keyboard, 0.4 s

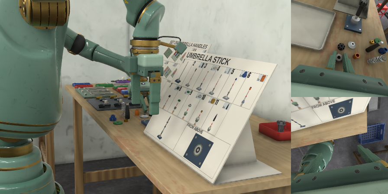R 0 191 879, 0 100 0, 36 0 -93, 110. L 17 335 1449, 27 68 -68, -93 0 -37, 21. Base. Camera 353, 0 19 98, 100 -1 0

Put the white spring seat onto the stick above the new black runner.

L> d1 r67 s8 x8
